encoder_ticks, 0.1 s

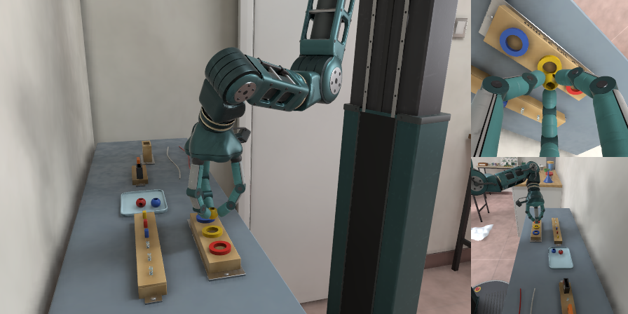R joints -23 10 92 -38 -114 -74, 413 76 74, 5 3 -100, 6 100 3, 16, tips 0 -15 152, 15 8 152, -14 8 152. Torso joints 833. Camera 668 640 347, -45 -85 -28, -88 47 1
1784,2157,3100,1612,752,1201,16,0,-15,152,15,8,152,-14,8,152,833

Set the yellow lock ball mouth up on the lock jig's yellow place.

1786,2161,3086,1615,754,1208,1,0,-7,148,5,3,147,-3,2,146,832
